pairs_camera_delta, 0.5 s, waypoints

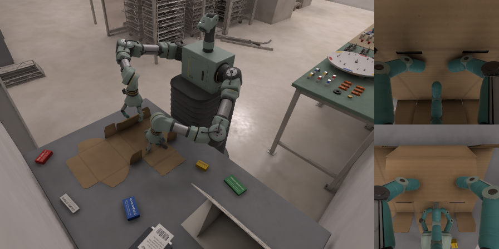R -290 -50 1307, -6 74 67, 97 -11 21, 70, tips 0 -40 142, 39 23 146, -38 22 144. L -200 112 1311, -28 53 80, -32 73 -60, 40, tips 0 28 133, 24 -14 133, -24 -14 133. Base. Camera 976, 5 -74 -67

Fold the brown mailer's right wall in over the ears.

R: position x=+18 y=-24 z=-47 rotation rx=-0.1 ry=+0.1 rz=-0.2 grip=-4 thumb thumb_x=+0 thumb_y=+0 thumb_z=+0 index index_x=-3 index_y=-2 index_z=-3 middle middle_x=+2 middle_y=-1 middle_z=-2 | L: position x=+2 y=+10 z=+9 rotation rx=+0.4 ry=-0.2 rz=+0.1 grip=+12 thumb thumb_x=+0 thumb_y=+3 thumb_z=+2 index index_x=+16 index_y=-1 index_z=+7 middle middle_x=+0 middle_y=+0 middle_z=+0 | base forward=+0 left=+0 turn_left=+0.0
